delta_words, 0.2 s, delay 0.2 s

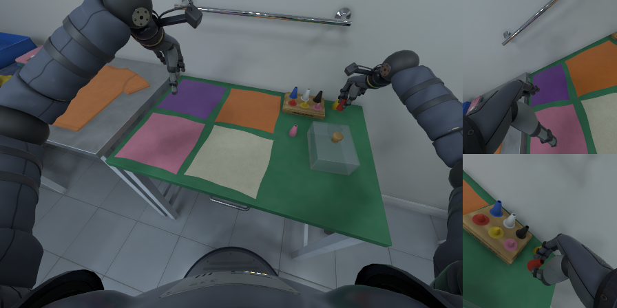R 438 424 558, 0 100 0, 15 0 99, 14, tips 15 31 124, 24 61 125, 6 60 125, -10 42 56, -22 42 51. L -156 275 474, 0 100 0, 2 0 -100, 96, tips 15 12 123, 21 -106 124, 4 -106 125, -13 -107 122, -28 -104 102. Base. Head -1 54. Camera 1269, 0 81 59, 100 0 0

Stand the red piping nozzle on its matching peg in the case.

R left 63 up 27 away 26 tipaway 0 close 14t501511497i499494498m500496498r500500500l500500500 L right 0 B500500500
